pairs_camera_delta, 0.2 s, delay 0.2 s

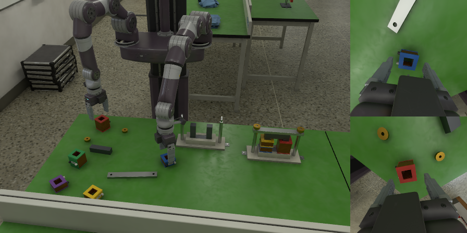R -382 -16 1521, 1 82 57, -63 45 -63, 82. L -36 158 1323, 3 82 58, -42 -52 75, 82. Base. Camera 948, -2 -82 -58

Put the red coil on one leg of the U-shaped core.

R: position x=+3 y=+5 z=+4 | L: position x=+1 y=+1 z=+0 | base forward=+0 left=+0 turn_left=+0.0
